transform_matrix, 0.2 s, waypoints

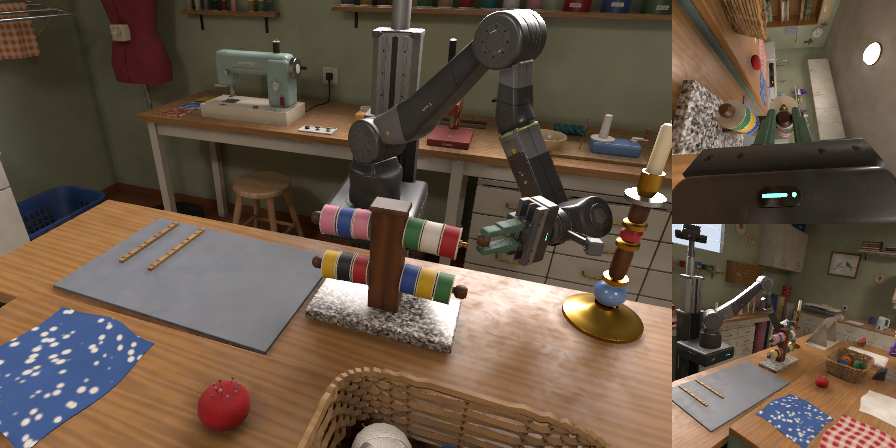R 515 296 182, 67 -74 3, 0 5 100, 22. Base. Camera 1212 255 570, -84 -27 -48, -31 95 0
matrix: 0.745 0.001 0.667 0.515 0.666 0.046 -0.744 0.296 -0.031 0.999 0.034 0.182; gripper: 0.022
base: 0.000 0.000 0.000

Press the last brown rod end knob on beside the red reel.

matrix: 0.748 -0.001 0.664 0.534 0.663 0.050 -0.747 0.292 -0.033 0.999 0.038 0.183; gripper: 0.000
